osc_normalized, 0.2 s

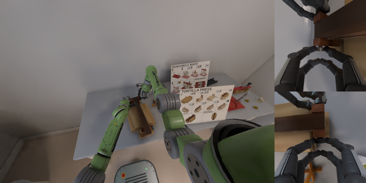R 601 -168 92, -17 30 -94, 98 10 -14, 20, tips 18 -18 147, 18 19 146, -18 6 142, -18 -6 142. L 589 -38 94, 78 -23 -58, -61 -6 -79, 17, tips 19 16 146, 18 -17 147, -18 -6 143, -18 5 143. Base. Camera 113 -18 730, 66 -15 -74, -22 -98 0

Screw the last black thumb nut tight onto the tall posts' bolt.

[-0.005, -0.001, 0.002, 0.001, 0.005, -0.005, 0.91, 0.000, -0.015, 0.008, 0.000, 0.020, 0.014, 0.000, 0.024, 0.014, 0.000, -0.024, 0.008, -0.001, -0.003, 0.004, 0.004, -0.006, 0.000, 0.96, 0.000, 0.014, 0.004, 0.000, -0.019, 0.010, 0.000, -0.019, 0.010, 0.000, 0.020, 0.008, 0.000, 0.000, 0.000]
